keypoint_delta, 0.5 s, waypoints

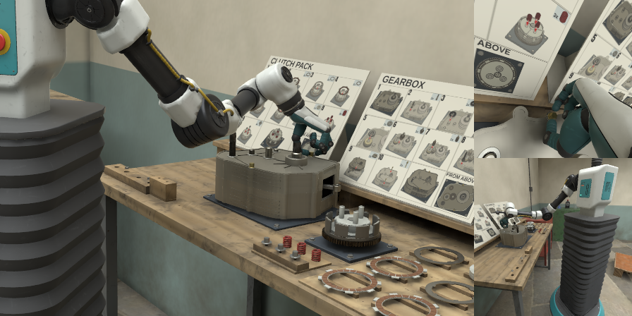R 202 418 1783, 0 100 -1, 99 0 15, 6, tips 17 32 107, 18 61 108, 6 44 66, -9 41 58, -22 40 52. Base. Camera 534, 1 23 97, 100 -3 0

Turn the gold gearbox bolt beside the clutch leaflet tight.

R501499501518500486483500518t501501499i500500500m500499507r499499506l501499505 B500501500
